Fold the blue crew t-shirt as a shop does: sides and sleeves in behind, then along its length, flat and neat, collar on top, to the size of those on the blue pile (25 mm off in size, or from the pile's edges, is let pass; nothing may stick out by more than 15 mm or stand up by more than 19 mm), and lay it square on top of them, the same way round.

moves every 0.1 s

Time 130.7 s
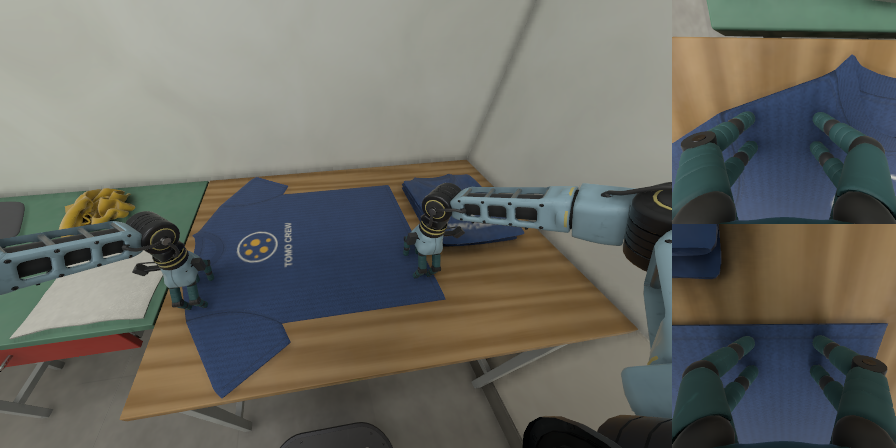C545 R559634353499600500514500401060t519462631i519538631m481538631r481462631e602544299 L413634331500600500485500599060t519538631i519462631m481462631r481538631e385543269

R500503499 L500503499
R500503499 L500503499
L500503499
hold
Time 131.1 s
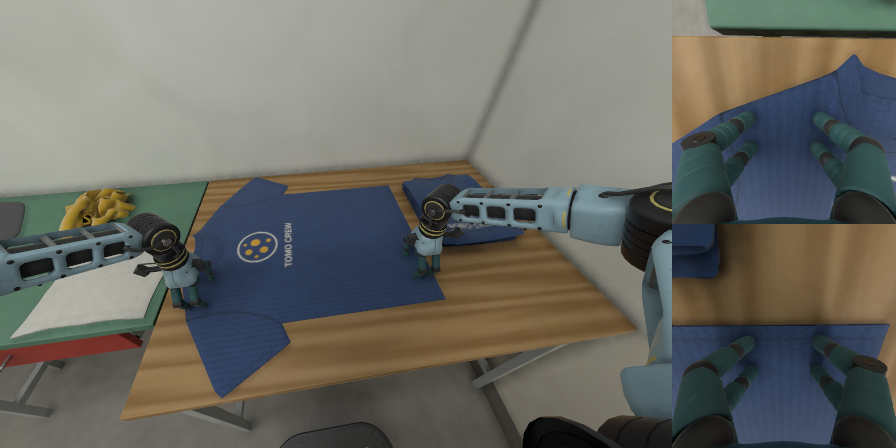C545 R558634353499600500514500401060t519462631i519538631m481538631r481462631e601545300 L413634332500600500485499599059t519538631i519462631m481462631r481538631e386544269

hold
Lt500501500
R500502499
Ri500501500m500501500
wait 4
Rr500499500
hold
hold
Rt500505500i500495500m500495500r500505500 Lt500495500i500505500m500505500r500495500
hold
Rt500505500i500495500m500495500r500505500 Lt500495500
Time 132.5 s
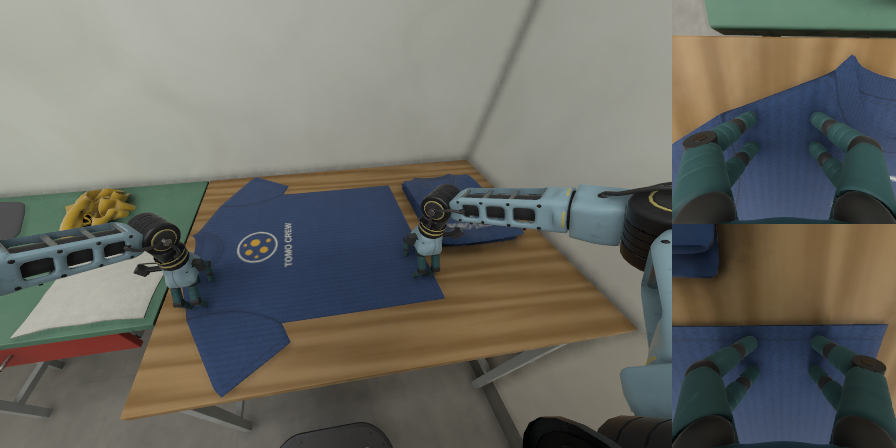C545 R558634353499600500514500401054t519465631i519535631m481535631r481465631e601545300 L413634332500600500485500599054t519535631i519465631m481464631r481536631e386544270

Rt500505500i500495500m500495500r500505500 Lt500495500i500505500m500505500r500495500
R501503499t500505500i500495500m500495500r500505500 Lt500495500i500505500m500505500r500495500
Rt500505500i500495500m500495500r500505500 Lt500495500i500505500m500505500r500495500
R501502499t500505500i500495500m500495500r500505500 Lt500495500i500505500m500505500r500495500
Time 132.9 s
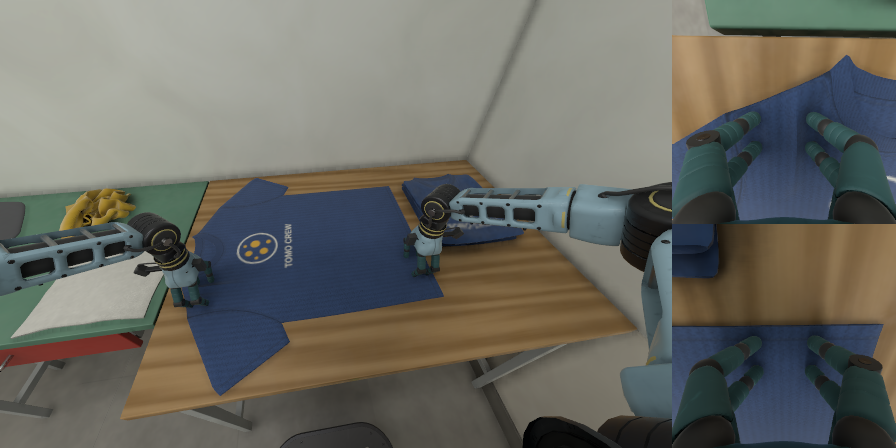C545 R558634353499600500514500401046t519470631i519532631m481531631r481469631e601545300 L413634332500600501485499599046t519530631i519468631m481467631r481532631e386544270

Rt500505500i500495500m500495500r500505500 Lt500495500i500505500m500505500r500495500
Rt500505500i500495500m500495500r500505500 Lt500495500i500505500m500505500r500495500
Rt500505500i500495500m500495500r500505500 Lt500494500i500505500m500499500r500495500
R500503499t500505500i500495500m500495500r500505500 Lt500494500i500505500m500499500r500495500
